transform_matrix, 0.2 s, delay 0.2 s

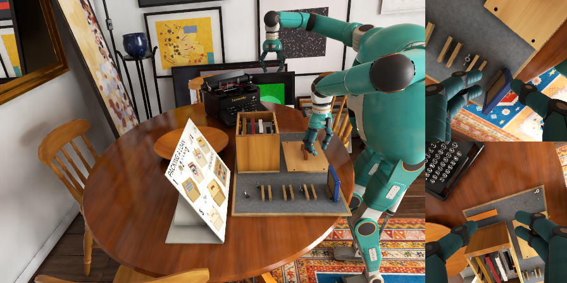R 439 -290 339, -1 -1 -100, -96 27 0, 50, tips 0 -34 145, 12 33 147, -12 33 147. L 317 231 168, 0 0 -100, -85 -53 0, 37, tips 0 28 145, 12 -27 146, -12 -26 146. Base. Camera 567 1274 736, 12 -89 -44, -99 -8 -9
right matrix: -0.272 -0.962 -0.005 0.439 -0.962 0.272 -0.008 -0.290 0.009 0.003 -1.000 0.339; gripper: 0.050; thumb: 0.000 -0.034 0.145; index: 0.012 0.033 0.147; middle: -0.012 0.033 0.147
left matrix: 0.532 -0.847 0.004 0.317 -0.847 -0.532 -0.003 0.231 0.004 -0.002 -1.000 0.168; gripper: 0.037; thumb: 0.000 0.028 0.145; index: 0.012 -0.027 0.146; middle: -0.012 -0.026 0.146
base: 0.000 0.000 0.000

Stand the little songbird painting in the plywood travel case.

right matrix: -0.272 -0.962 -0.005 0.439 -0.962 0.272 -0.009 -0.289 0.010 0.002 -1.000 0.339; thumb: 0.000 -0.035 0.146
left matrix: 0.047 -0.999 0.001 0.267 -0.999 -0.047 -0.004 0.284 0.004 0.000 -1.000 0.142; thumb: 0.000 0.027 0.145; middle: -0.012 -0.027 0.146
